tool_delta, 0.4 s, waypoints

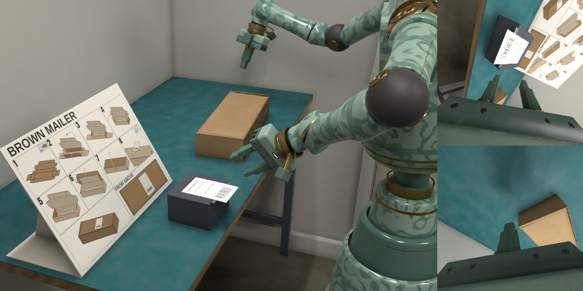R 95 538 1800, -33 93 -18, 75 14 -65, 0. L 59 553 1051, -71 57 41, -62 -79 3, 42. Base. Camera 688, 0 43 90, 100 -1 0

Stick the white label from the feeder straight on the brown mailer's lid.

R500500500500501499501 L560487456497486541500 B500500500
